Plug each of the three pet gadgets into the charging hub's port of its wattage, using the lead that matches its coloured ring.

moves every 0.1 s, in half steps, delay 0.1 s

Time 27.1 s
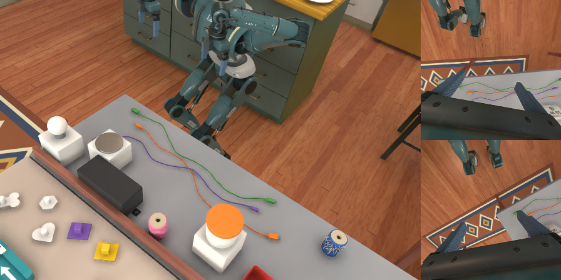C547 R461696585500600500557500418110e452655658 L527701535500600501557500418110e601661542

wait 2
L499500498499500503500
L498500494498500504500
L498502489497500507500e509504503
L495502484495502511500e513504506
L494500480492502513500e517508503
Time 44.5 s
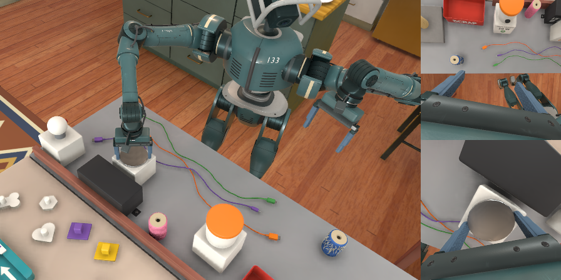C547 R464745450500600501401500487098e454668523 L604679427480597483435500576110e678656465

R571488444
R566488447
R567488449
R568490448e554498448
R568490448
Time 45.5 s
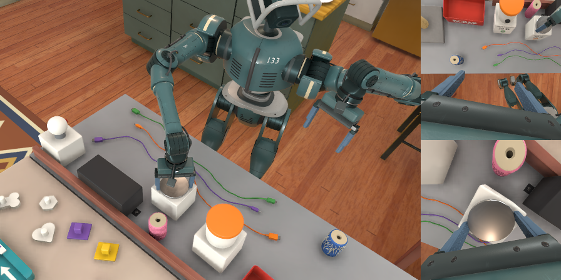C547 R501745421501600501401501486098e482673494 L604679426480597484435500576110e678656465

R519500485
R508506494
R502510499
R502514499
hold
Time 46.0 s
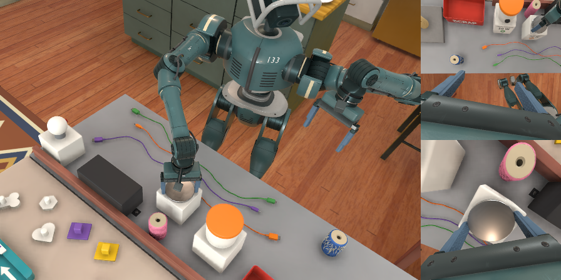C547 R504745419500600500401500487098e488675491 L604679427480597483435500576110e678656465

hold
R501514502
R499514506
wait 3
R500500500500500500500
hold
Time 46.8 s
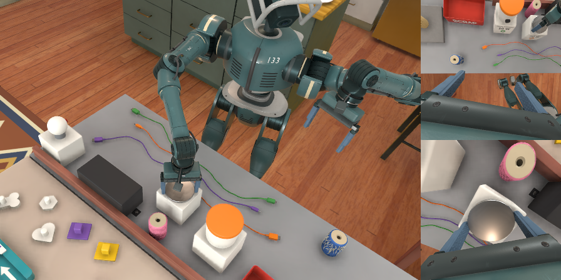C547 R504745419500600500401500487098e488675491 L604679427480597483435500576110e678656465

hold
hold
R498500501500500500512
hold
hold
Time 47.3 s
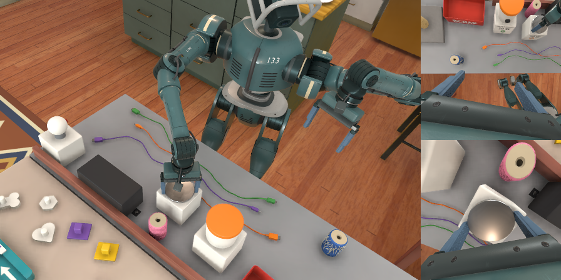C547 R504745419500600500401500487099e488675491 L604679427480597483435500576110e678656465

hold
R499500503
R499494506502498499500
R499476506
R499444503
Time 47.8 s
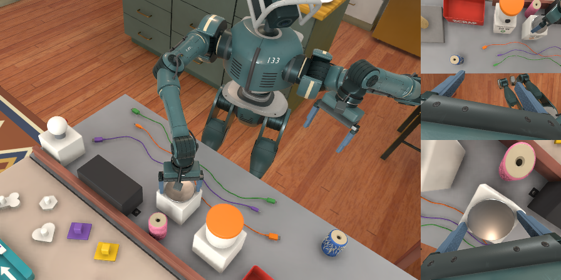C547 R504744419500600500401500486110e487675491 L604679427480597483435500576110e678656465

R489428512497506502490
R459440539491522501500
R430466565483536499482
R415494582478546500500
R413514589478550503487
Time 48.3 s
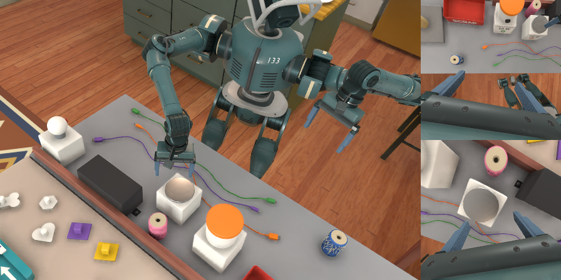C547 R496730427499600493400499501091e474663502 L604679427480597484435499576110e678656465

R414524588479552504500e425474605
R416530587478552507487e434492603
R416532587479552509500e434524603
R414534588481552510487e439550600
R412536584481552515500e450558595
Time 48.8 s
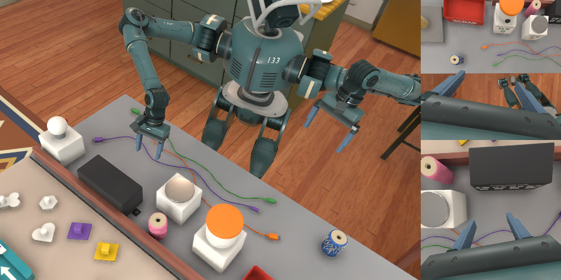C547 R472736451486596475412500547067e452660531 L604679427480597484435499576110e678656465

R413536582482552517487e463554589
R413536582483552518500e475550579
R411540580487552520487e484546563
R411542580488552522500e490548554
R412544577490552521496
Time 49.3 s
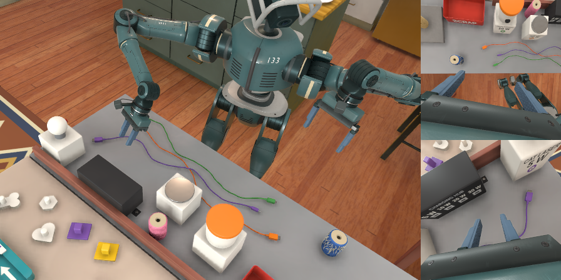C547 R448746474459587473444500583036e443675554 L604679427480597484435500576110e678656465

R414546573493550522500
R421546562494540520500
R440542544498520511500
R462530525499506503500
R482514509
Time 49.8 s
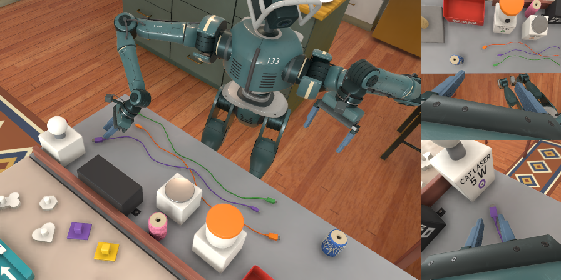C547 R427758491437577487479500598032e442683563 L604679427480597483435500576110e677656465

hold
hold
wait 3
R501500497
hold
hold
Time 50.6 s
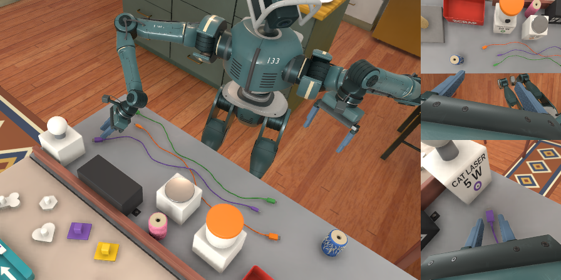C547 R425760492437577487480500598032e442684564 L604679427480597483435500576110e677656465

R492512496
R483526492
R476536492500502500500
R476538492
R482530495
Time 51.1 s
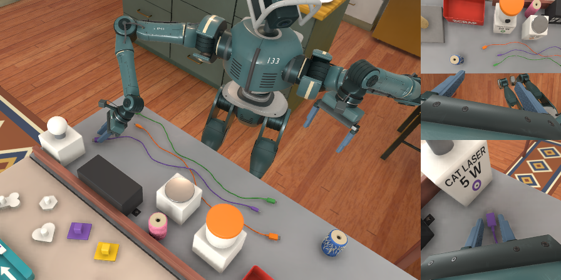C547 R421766491437577488481500598032e442685561 L604679427480597483435500576110e678656465

R491520497
hold
hold
R496514501
hold
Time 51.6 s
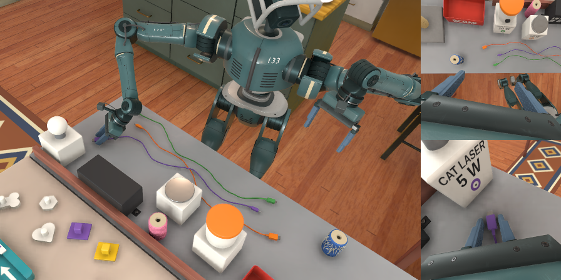C547 R420768490437576487480500598032e442686559 L605679427480597483435500576110e678656465

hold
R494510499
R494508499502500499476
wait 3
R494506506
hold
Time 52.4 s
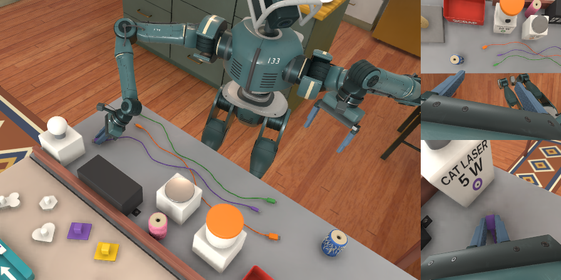C547 R420768489437577487480500598018e442686559 L605679427480597483435500576110e678656465

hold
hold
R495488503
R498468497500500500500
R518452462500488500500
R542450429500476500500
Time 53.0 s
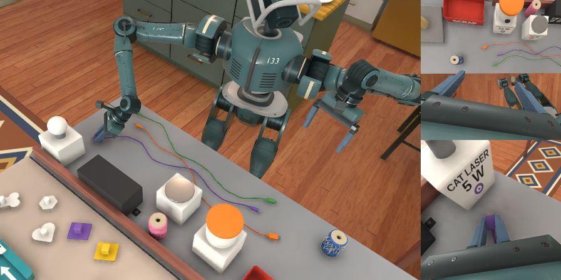C547 R419764488437577486479500598019e442685561 L604679427480597483435500576110e677656465

R562462413500468500500e502482453
R577478413500466500500e506484441
R585488415500466500500e509490434
R592494418500464500500e511496437
R593496419499464498500e517496431
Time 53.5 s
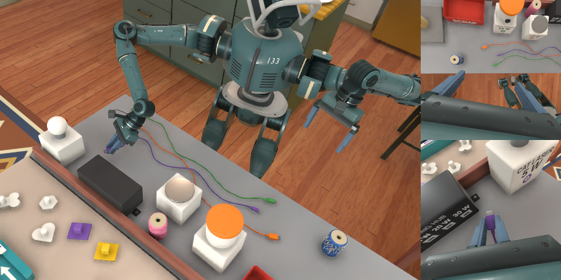C547 R439756465444577469451500587018e443682547 L604679427480597483435500576110e677656465

R591502423499466498500e519498435
R586502427500468500500e522502435
R582506429500468500500e524506439
R579508431497470499500e529506438
R575514436499474498500e529508442
